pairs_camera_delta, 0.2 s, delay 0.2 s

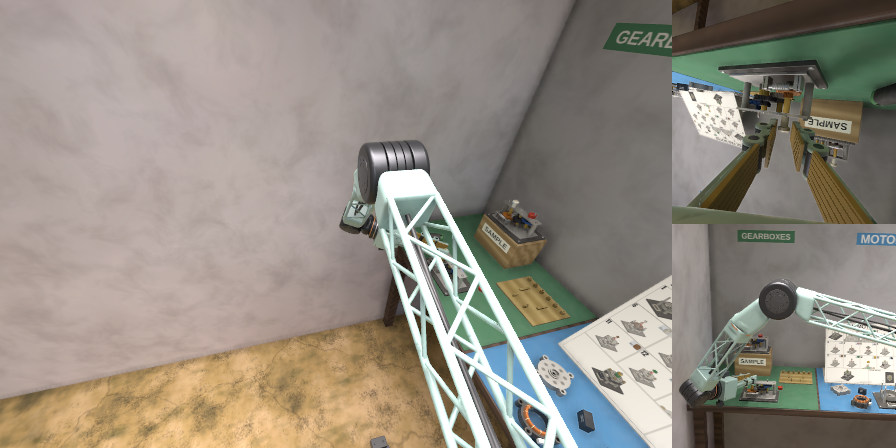R 383 91 960, 95 31 -7, 26 -61 75, 25. Camera 1598, 0 -77 -63

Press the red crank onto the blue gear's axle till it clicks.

position x=+13 y=-21 z=-31 rotation rx=+8.6 ry=-3.7 rz=+8.2 grip=+10
